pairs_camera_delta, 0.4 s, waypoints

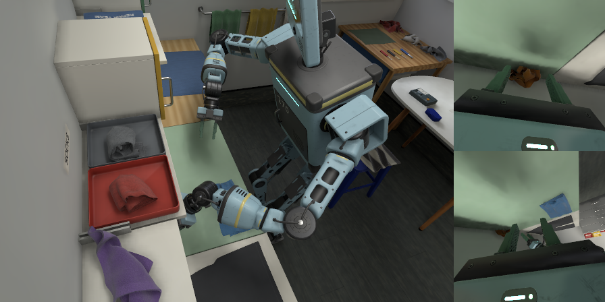R -87 -68 1211, -13 99 6, 99 13 1, 45. L -214 262 984, -69 59 43, 26 75 -61, 73. Base. Camera 1012, 10 -65 -75

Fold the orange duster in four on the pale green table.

R: position x=+0 y=+0 z=+0 | L: position x=-51 y=+23 z=+15 rotation rx=-1.1 ry=-3.2 rz=+2.8 | base forward=+0 left=+0 turn_left=+0.0
